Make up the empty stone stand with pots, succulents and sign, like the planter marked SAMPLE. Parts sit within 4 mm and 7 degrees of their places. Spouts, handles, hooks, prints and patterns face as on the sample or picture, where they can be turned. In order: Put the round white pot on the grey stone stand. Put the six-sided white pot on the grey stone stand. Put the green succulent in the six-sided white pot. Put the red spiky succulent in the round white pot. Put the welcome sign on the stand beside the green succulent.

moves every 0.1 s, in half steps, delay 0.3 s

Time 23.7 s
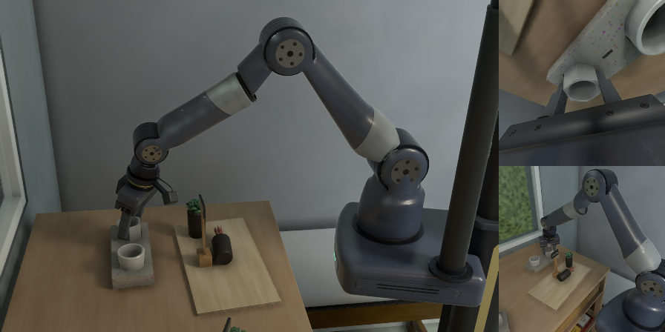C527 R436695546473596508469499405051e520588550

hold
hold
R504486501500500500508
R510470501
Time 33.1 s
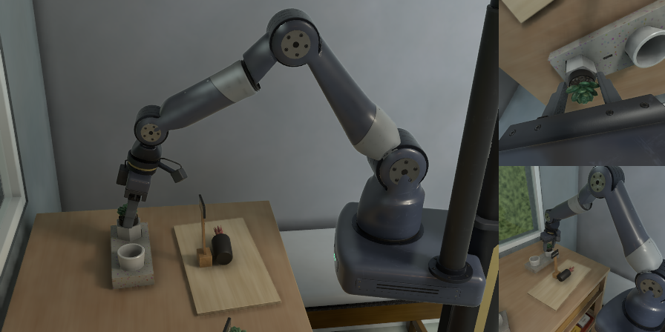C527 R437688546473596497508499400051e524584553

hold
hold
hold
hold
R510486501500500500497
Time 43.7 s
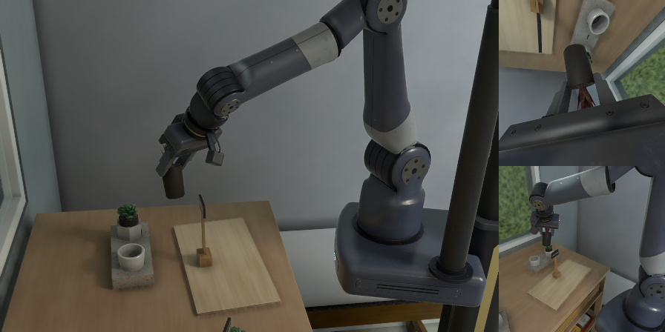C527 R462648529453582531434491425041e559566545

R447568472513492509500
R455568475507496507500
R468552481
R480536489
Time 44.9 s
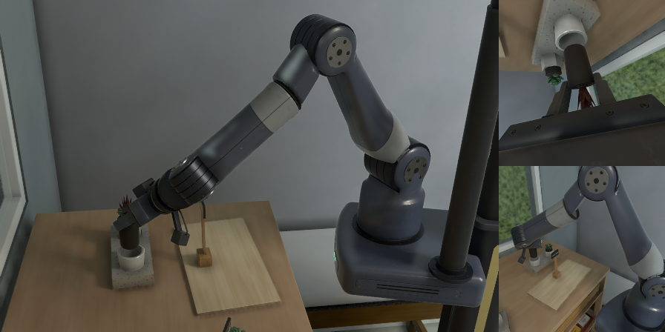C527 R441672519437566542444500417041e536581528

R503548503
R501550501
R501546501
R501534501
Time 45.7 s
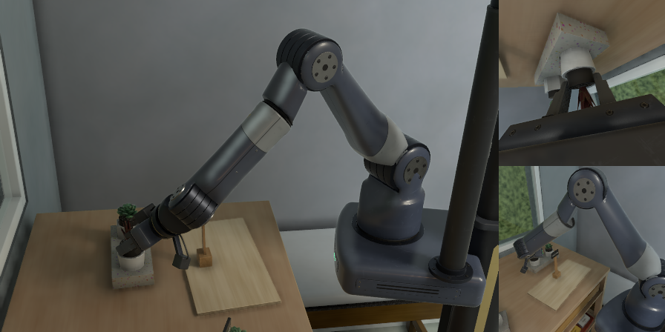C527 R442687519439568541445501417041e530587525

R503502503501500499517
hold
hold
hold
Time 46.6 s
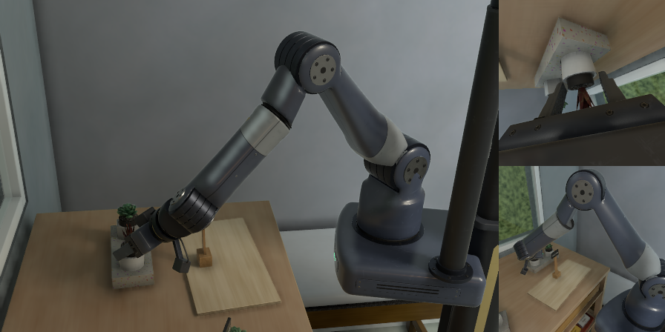C527 R442688519439567541445501417058e529588525

R515474495499498499500
R529454492498494496500
R541438491498490493500
R551436498498482487500
R554442506496476483500
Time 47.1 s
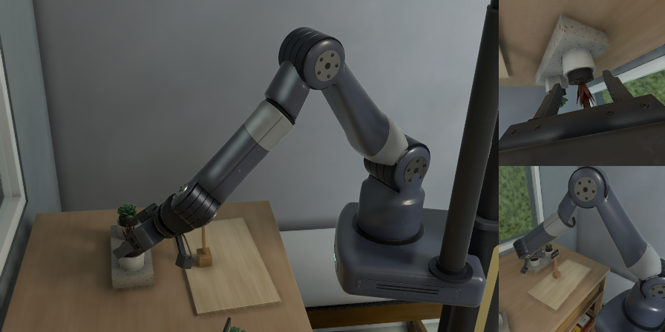C527 R445683517439569540447501415072e533584526

R550452514496474480500
R546460515496474480500
R547466517496472480500
R547468517496472480500
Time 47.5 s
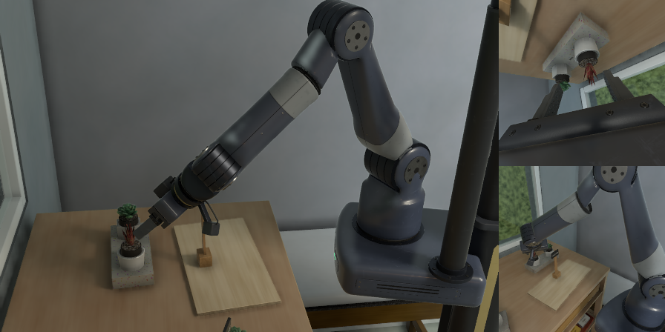C527 R456670518441576528462505408072e547572535

R546468518498472479500
R546468518496472478500
R547466519496472478500
R546466518496472480500
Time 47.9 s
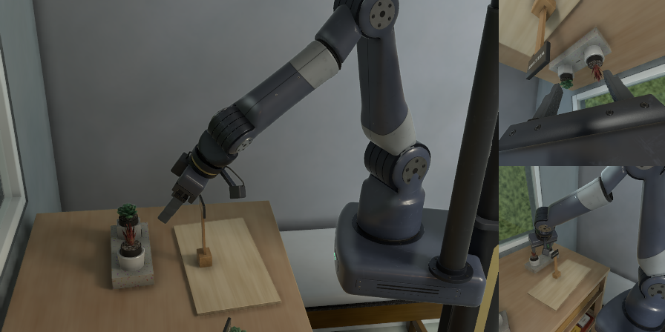C527 R464664521447584516480506402072e556567543

R546468518496472480500
R547470519498472479500
R543482518498472479500
R535496516496474480500
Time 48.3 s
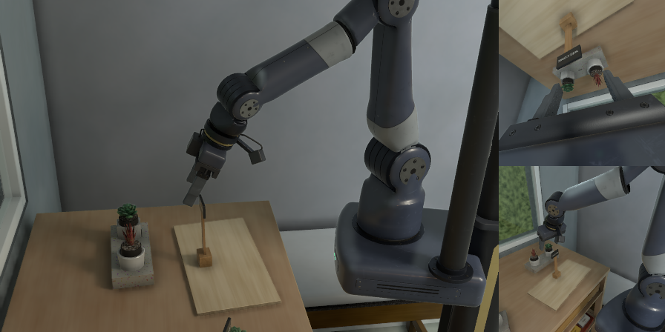C527 R476655525461592501506504400072e569563551

R517512508498484487500
R503520503
R499516501500498500500
hold
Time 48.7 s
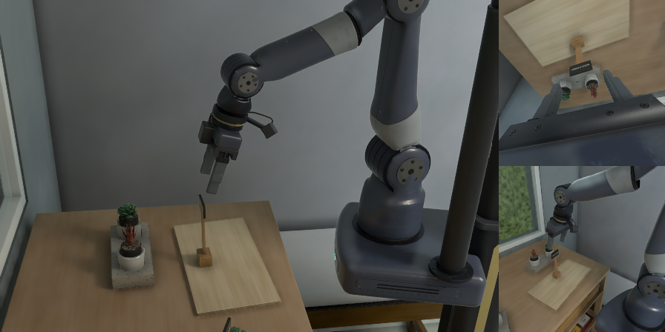C527 R483654528473596494523500403072e572562554

hold
hold
R496510502500500500497
R493524502500500500496
R489540500
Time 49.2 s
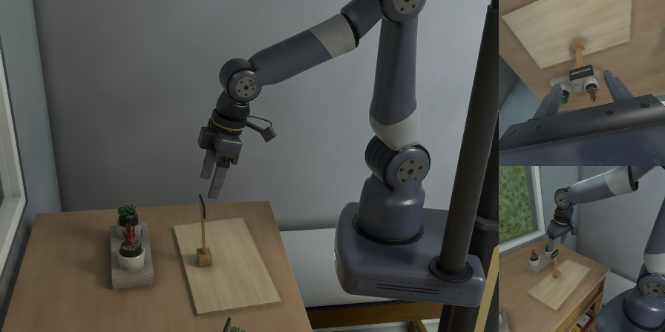C527 R482656528473596493524500403072e571562553

R486550501499500501497
R487544499
R493528499500500500497
R497514500
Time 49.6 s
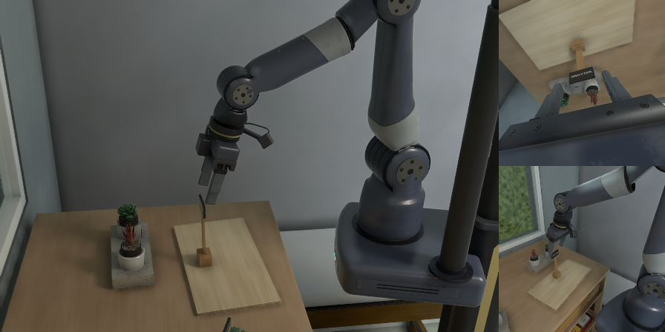C527 R481661528474596493524500403068e567563552

hold
hold
hold
R501498501500500500497
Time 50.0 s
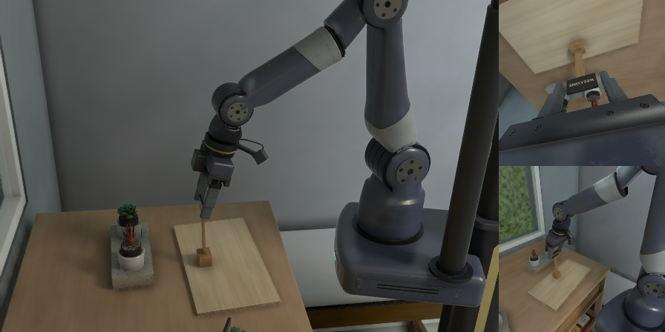C527 R479669527473596493524500403062e562564551

hold
R501498501500500500497
hold
R501500501500500500497
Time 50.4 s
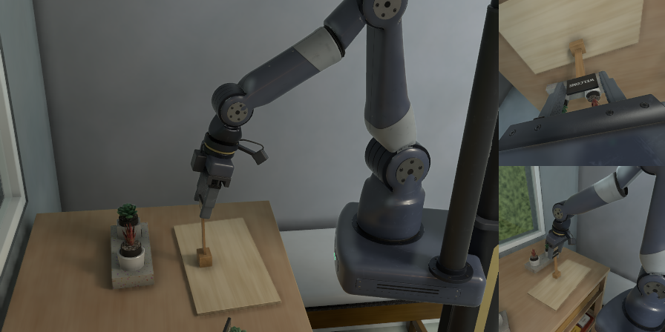C527 R479669527473596493524500403059e562564551

hold
R501500501500500500497
hold
R501498501500500500497
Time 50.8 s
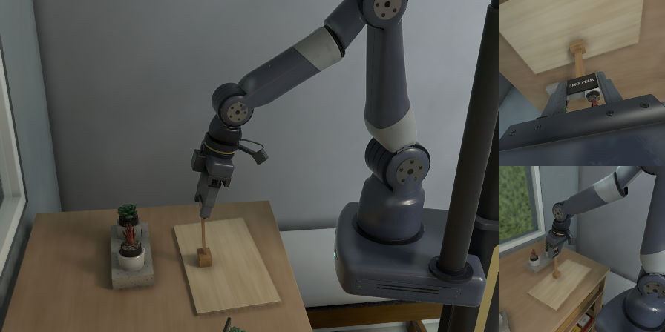C527 R479669527473596493524500403053e562564551

hold
hold
hold
hold
hold
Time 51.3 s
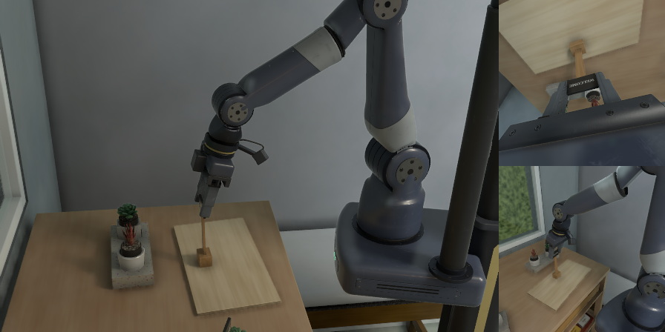C527 R479669527473596493524500403049e562564551

R501488501
R501472501
R500456503
R499448501
R496442502
R485442502
R455460507500502500500
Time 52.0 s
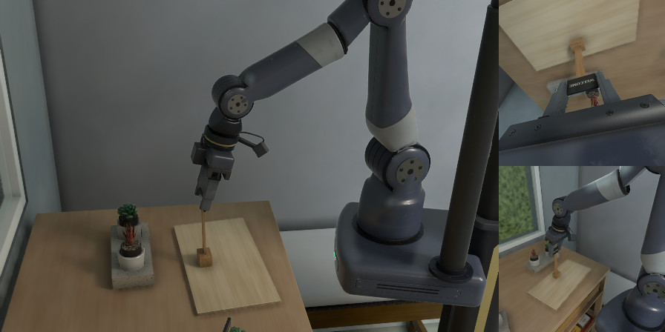C527 R479662527473596493524500403049e566563552

R425482510
R410498512500502500500
R404504512499504501500
R403504511
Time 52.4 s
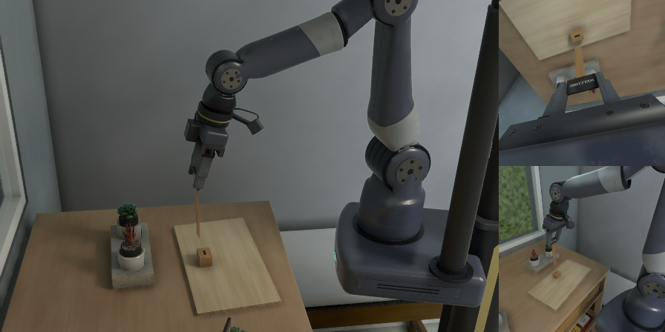C527 R474652528473596494524500403049e565564552

R404508512499502501500
R417520510499502501500
R435530508
R463532504500502500500
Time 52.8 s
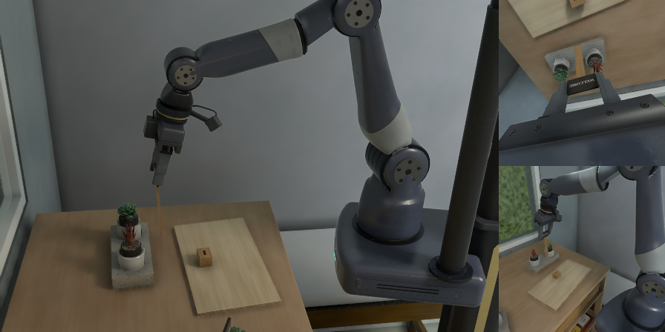C527 R450652530473596493522499402049e543572550

R489526503
R501514501
R503504503500500503500
hold
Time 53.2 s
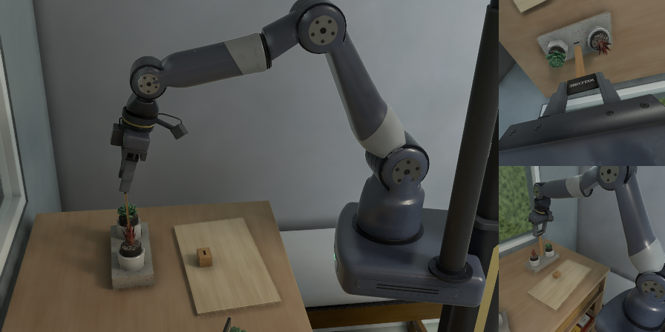C527 R438658531474596493521499402049e534577549

hold
hold
hold
R507504501499500501500
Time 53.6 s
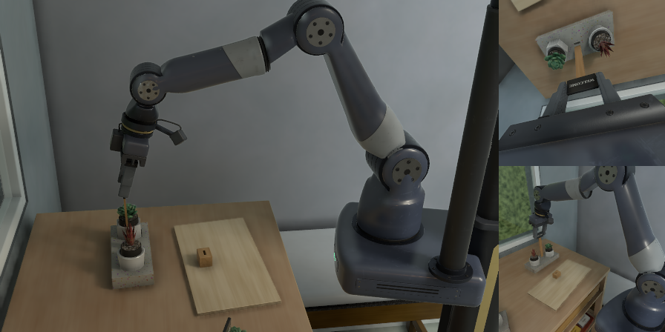C527 R438660532473596494520499402049e534577549

R513510501500500503500
R510516501500500503500
R504522501
R501526501
R501524501
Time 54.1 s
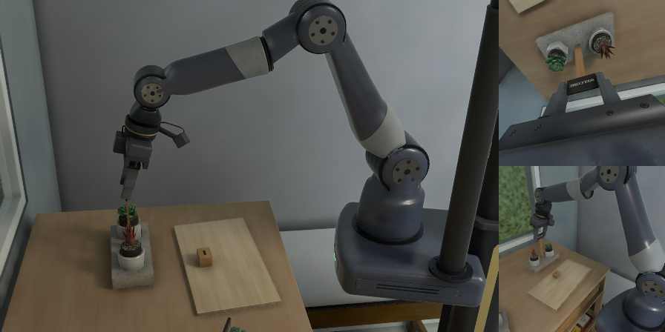C527 R439662532472596494520500402049e535577549

R503518500
R503512500
R501506501
hold
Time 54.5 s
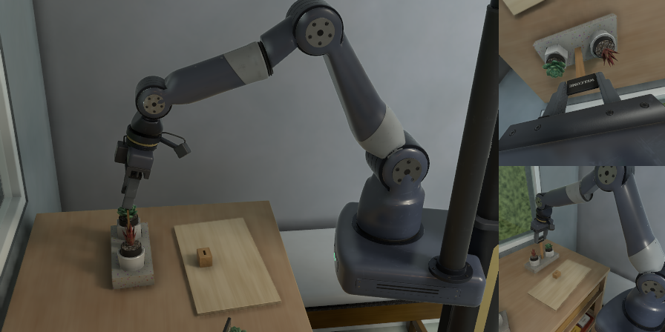C527 R439668532471596494520499402049e533578549

hold
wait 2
R501498501500500500513
hold
hold
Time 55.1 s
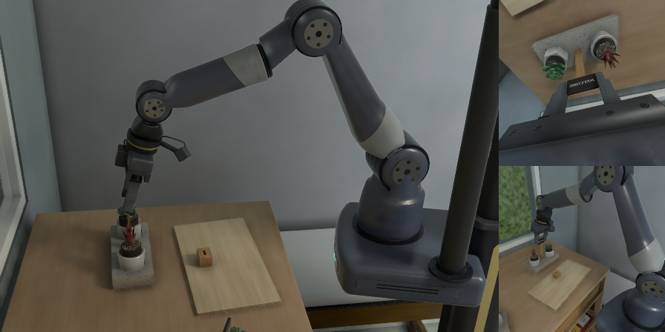C527 R439669532471596494520499402049e533578549

hold
hold
hold
hold
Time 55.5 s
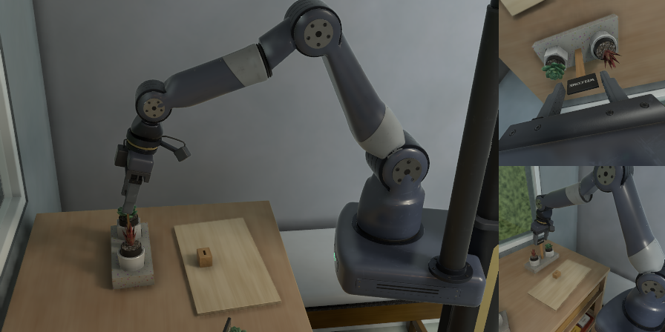C527 R439669532471596494520499402062e533578549

R506486503
R513472504
R530452506
R547442511
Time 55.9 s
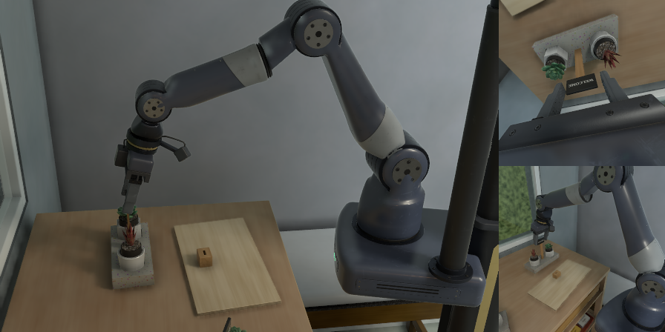C527 R439669532472596494520499402062e533578549

R566446514
R573462516
R560476512
R539488508
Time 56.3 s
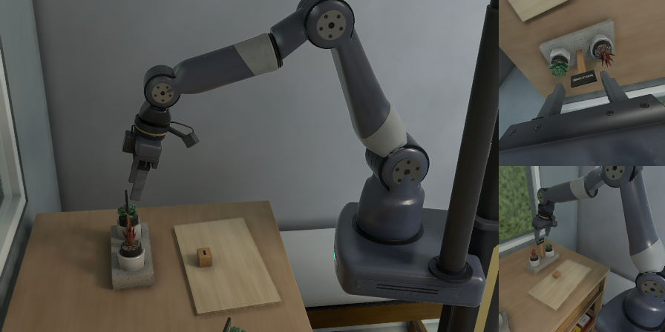C527 R447658533471596494520499402062e544571551

R517496505
hold
R501498501
hold
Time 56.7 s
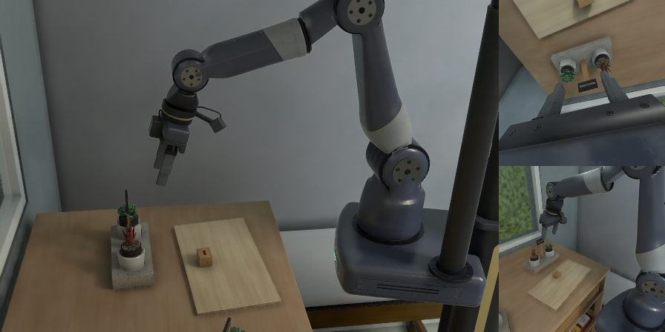C527 R457654535471596493520499402062e553567552

hold
hold
hold
hold
